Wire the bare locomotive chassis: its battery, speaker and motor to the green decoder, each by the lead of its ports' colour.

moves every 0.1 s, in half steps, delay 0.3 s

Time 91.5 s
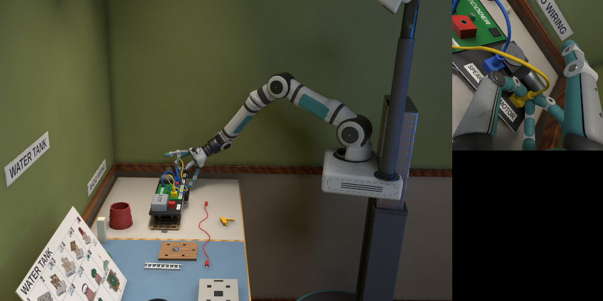C519 R449703762417551477481514597012t500485631i589471645m510510631r496513631l411471645e561597740

Ri505498497m501502500r498502500l494498497
Rt500500501i513496492m500502501r496501501l487496493
Ri513496492m500503501r496501501l487496492
Rt500500502i513496492m500503502r496501502l487496492
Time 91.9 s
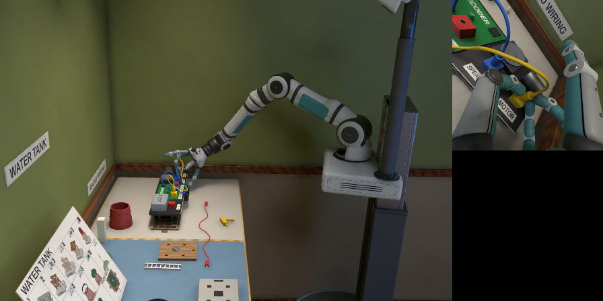C519 R449703762417551477481514597019t500481630i590471645m512512631r494515631l411471645e561597740

R504496499i511496492r496500501l489497492
R509492501i508497494r496500502l492497494
R513486502r496500501
R523476505r497500501
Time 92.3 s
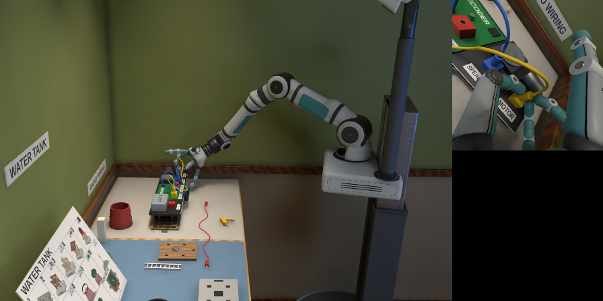C519 R449703762417551477481514597022t500481632i604466637m511515632r492516631l396466637e561597740

R539462508i502499498r499500500l498499498
R549454513i502499498r501500500l497499498
R553454514t500499500i502499498
R544462513r501500500l498500498
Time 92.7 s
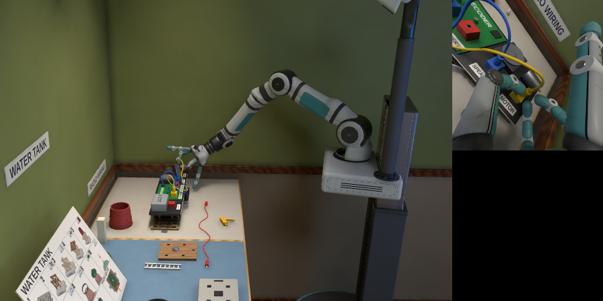C519 R452699762417551477481514597024t500481633i610464632m512516632r488516633l391464632e563594740

R530474509i501500499l499500499
R518486505i501500499
hold
hold
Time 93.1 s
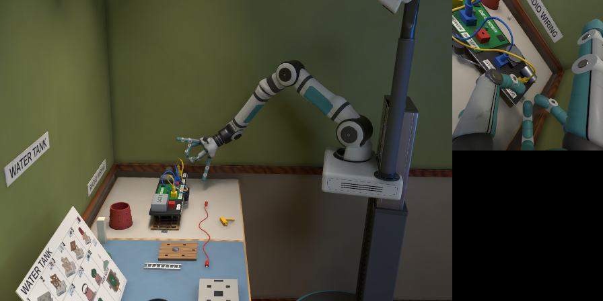C519 R462691765417551477481514597024t500480633i612463630m512516632r488516633l388464630e570584741

hold
hold
R509490501
R519484500501498497500
R532476487503492495500
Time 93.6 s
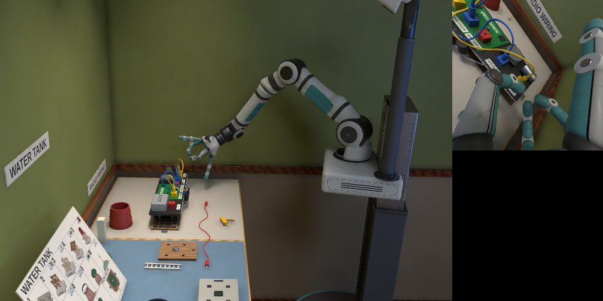C519 R463690766417551477481514597024t500480633i613463629m512516632r488516633l388463629e571582741

R539476466501484491500
R533484432502474487500
R520500401501466485500
R513508384503464484500
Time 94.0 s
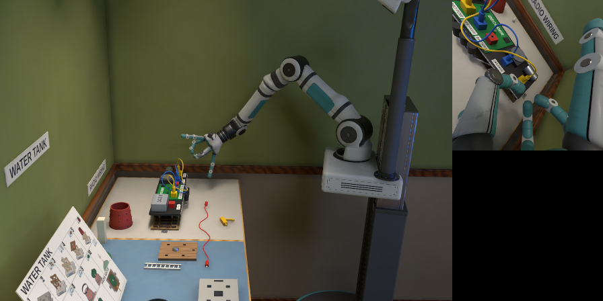C519 R468686764419553474478513597024t500480633i613463629m512516632r488516633l388463629e574579740

R514510382506462485500
R516508383506460485500
R514508384506460485500
R512506382510458486500
